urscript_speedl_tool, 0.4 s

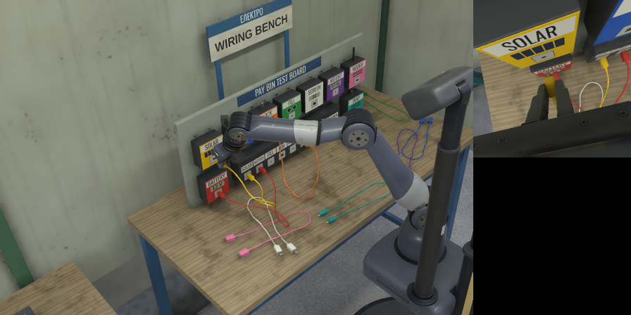R -130 1027 1397, -31 87 39, 78 0 63, 14. Base. Camera 1242, -5 58 81, 100 8 0

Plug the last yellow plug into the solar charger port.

speedl(in_tool([0.015, 0.002, 0.012, 0.00, 0.00, 0.00]), a=5)
rq_move(255)
set_base([0.000, 0.000, 0.000])
